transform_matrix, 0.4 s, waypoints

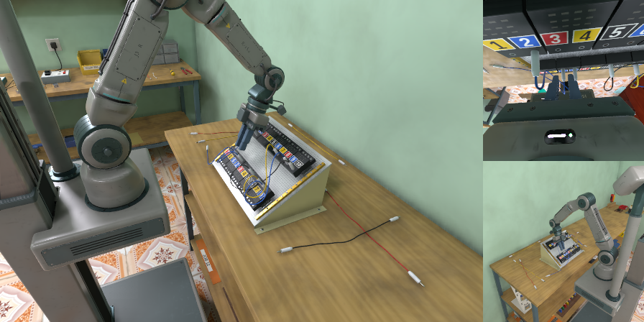R 441 21 126, -39 -1 -92, 1 -100 1, 17. Base. Camera 124 -675 564, 35 76 -55, 91 -41 1
matrix: 0.919 0.009 -0.393 0.441 0.006 -1.000 -0.009 0.021 -0.394 0.005 -0.919 0.126; gripper: 0.017
base: 0.000 0.000 0.000

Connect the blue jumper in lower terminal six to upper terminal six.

matrix: 0.932 0.172 -0.319 0.461 0.161 -0.985 -0.059 0.043 -0.325 0.004 -0.946 0.209; gripper: 0.030
